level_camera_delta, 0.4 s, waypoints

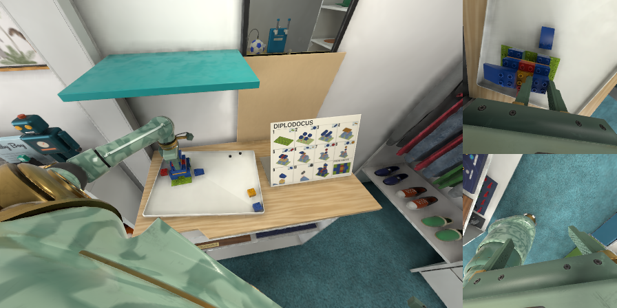R 387 651 -74, 0 100 0, 86 0 -51, 110. L -244 545 445, 1 100 1, 22 1 -98, 30. Base. Head 31 47. Camera 646, 0 73 68, 100 0 0

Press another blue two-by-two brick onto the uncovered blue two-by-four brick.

R500500500 L500510500500500500470 B500500500 E499500
